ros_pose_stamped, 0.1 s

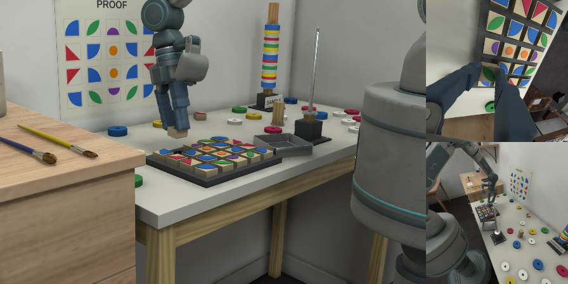R 520 206 84, -29 5 -96, -94 18 29, 32. Base. Camera -150 1013 348, 56 -78 -28, -80 -59 4
pose: {position: {x: 0.5203, y: 0.2059, z: 0.0840}, orientation: {x: 0.628, y: -0.764, z: -0.113, w: 0.096}}
gripper: {position: 0.0315}
base: {forward: 0.0000, left: 0.0000, turn_left: 0.000}

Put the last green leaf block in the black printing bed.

pose: {position: {x: 0.5151, y: 0.2076, z: 0.0677}, orientation: {x: 0.648, y: -0.747, z: -0.112, w: 0.098}}
gripper: {position: 0.0004}
base: {forward: 0.0001, left: -0.0001, turn_left: 0.000}
